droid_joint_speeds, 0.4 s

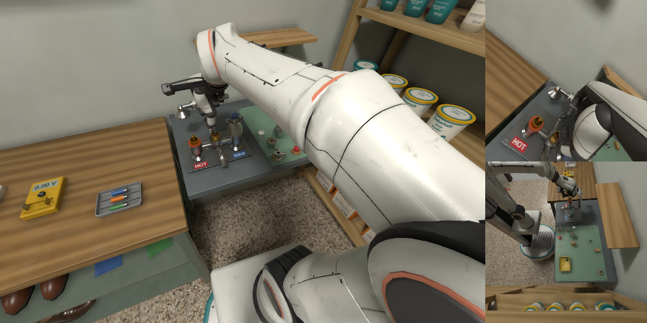R joints -9 -18 115 -15 47 -10, 550 91 1028, 9 0 -100, 99 13 9, 9, tips 24 44 155, 25 88 156, 9 62 105, -14 57 94, -30 56 84. Torso joints 352. Base. Head -17 49. Camera 15 133 1416, 63 -20 -75, -30 -96 0

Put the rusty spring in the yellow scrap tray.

[0.38, 0.13, -0.11, 0.95, 0.27, -1.65, 0.94, 0.000, 0.000, 0.000, 0.000, 0.000, 0.000, 0.000, 0.000, 0.000, 0.000, 0.000, 0.000, 0.000, 0.000, 0.000, 0.000, 0.000, 0.000, 0.000, 0.00, 0.00]
